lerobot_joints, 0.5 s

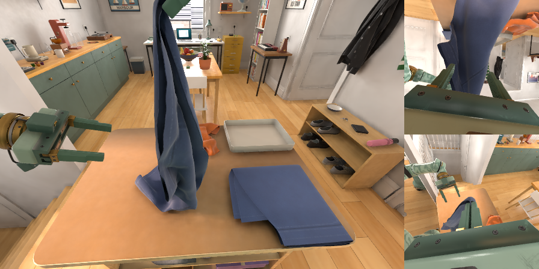R joints 124 26 -65 93 -98 81 -35, 486 26 527, 34 74 -58, 93 -16 34, 2. L joints 43 65 -18 115 145 -74 -36, 461 211 287, 20 -91 -37, 98 14 17, 76. Torso joints 277. Base. Head -3 38. Camera 177 -4 524, 78 -3 -62, -4 -100 0
{"right_j1.pos": 123.8, "right_j2.pos": 26.4, "right_j3.pos": -65.3, "right_j4.pos": 92.9, "right_j5.pos": -98.2, "right_j6.pos": 81.0, "right_j7.pos": -35.1, "right_grip.pos": 2, "left_j1.pos": 43.2, "left_j2.pos": 65.1, "left_j3.pos": -18.2, "left_j4.pos": 114.8, "left_j5.pos": 145.1, "left_j6.pos": -74.4, "left_j7.pos": -35.9, "left_grip.pos": 69, "t1.pos": 277.3, "forward.pos": 0.0, "left.pos": 0.0, "turn_left.pos": 0.0, "pan.pos": -2.5, "tilt.pos": 38.5}

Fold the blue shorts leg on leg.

{"right_j1.pos": 123.8, "right_j2.pos": 26.5, "right_j3.pos": -65.2, "right_j4.pos": 93.0, "right_j5.pos": -98.3, "right_j6.pos": 80.9, "right_j7.pos": -34.9, "right_grip.pos": 3, "left_j1.pos": 43.2, "left_j2.pos": 65.1, "left_j3.pos": -18.2, "left_j4.pos": 114.8, "left_j5.pos": 145.0, "left_j6.pos": -74.4, "left_j7.pos": -35.9, "left_grip.pos": 69, "t1.pos": 277.4, "forward.pos": 0.2, "left.pos": 0.0, "turn_left.pos": 0.0, "pan.pos": -2.5, "tilt.pos": 38.5}
